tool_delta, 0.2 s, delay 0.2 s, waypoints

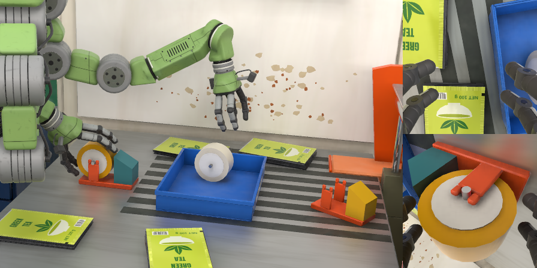R -261 647 1682, 60 72 35, -79 59 16, 116, tips 19 -67 147, 18 66 147, -18 66 147, -18 -66 147. L 120 588 1851, 25 97 -7, -36 2 -93, 75, tips 18 46 146, 18 -45 146, -18 -45 146, -18 45 146. Camera 721, 1 32 95, 100 -4 0

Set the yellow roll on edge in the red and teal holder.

R488490472491501505501t500500500i500500500m500500500r500500500 L500500500500500500501t500500500i500500500m500500500r500501500
